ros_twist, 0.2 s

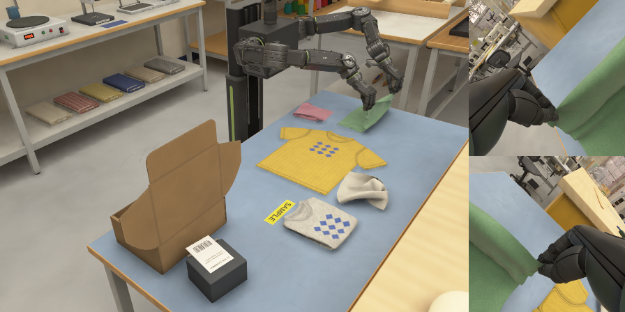R 617 -104 119, 10 1 -100, 99 4 10, 0, tips 11 37 103, 21 39 105, 3 43 106, -11 38 102, -23 40 92. L 631 129 104, 10 -1 -100, -99 8 -10, 0, tips 13 -32 106, 14 -43 105, 4 -42 106, -11 -38 102, -23 -40 91. Base. Camera 1201 -1581 882, -56 63 -55, 76 65 -4

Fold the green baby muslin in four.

right_twist: {linear: {x: -0.058, y: -0.001, z: -0.048}, angular: {x: 0.00, y: 0.08, z: 0.00}}
right_gripper: {position: 0.000}
right_thumb: {thumb_x: 0.000, thumb_y: 0.000, thumb_z: 0.000}
right_index: {index_x: 0.000, index_y: 0.000, index_z: 0.000}
right_middle: {middle_x: 0.000, middle_y: 0.000, middle_z: 0.000}
right_ring: {ring_x: 0.000, ring_y: 0.000, ring_z: 0.000}
right_little: {little_x: 0.000, little_y: 0.000, little_z: 0.000}
left_twist: {linear: {x: -0.057, y: -0.001, z: -0.043}, angular: {x: 0.02, y: 0.07, z: 0.00}}
left_gripper: {position: 0.000}
left_thumb: {thumb_x: 0.000, thumb_y: 0.000, thumb_z: 0.000}
left_index: {index_x: 0.000, index_y: 0.000, index_z: 0.000}
left_middle: {middle_x: 0.000, middle_y: 0.000, middle_z: 0.000}
left_ring: {ring_x: 0.000, ring_y: 0.000, ring_z: 0.000}
left_little: {little_x: 0.000, little_y: 0.000, little_z: 0.000}
cmd_vel: {linear: {x: 0.000, y: 0.000}, angular: {z: 0.00}}
